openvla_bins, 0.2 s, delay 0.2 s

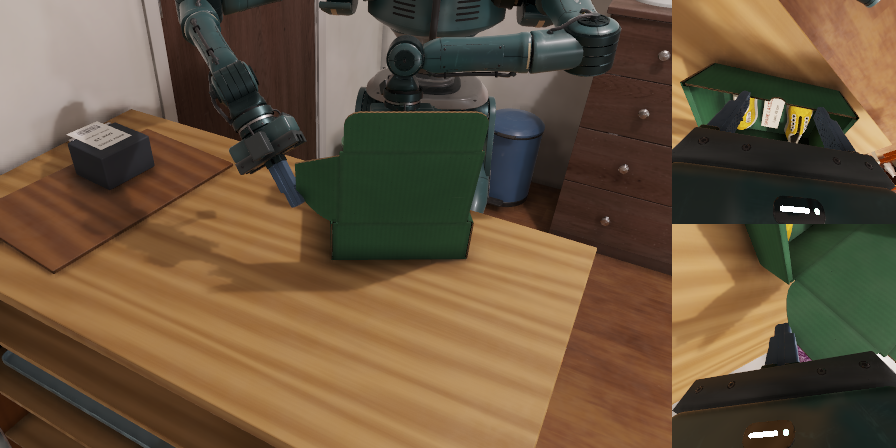R -65 -41 926, 47 88 -2, 84 -45 -30, 0. L 117 -104 1087, -1 88 48, 100 0 1, 90. Base. Camera 653, 1 -80 -59

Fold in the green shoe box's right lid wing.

146 117 135 128 128 128 0 128 128 128 128 128 128 209 128 128 128
